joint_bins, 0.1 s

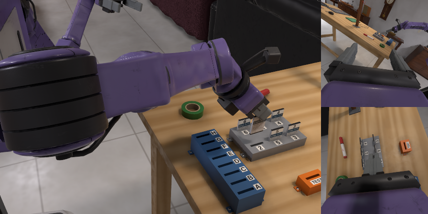R joints 124 41 51 103 -94 -45 -106, 645 -157 125, 67 18 -71, 21 -98 -5, 3. L joints 13 17 -122 107 42 143 -94, 410 437 166, 61 -79 -7, -76 -61 22, 94. Torso joints 661. Camera 330 -683 547, 14 80 -58, 99 -17 1

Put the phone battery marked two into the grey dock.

126 128 127 127 124 131 130 1 128 128 128 128 128 128 128 255 128
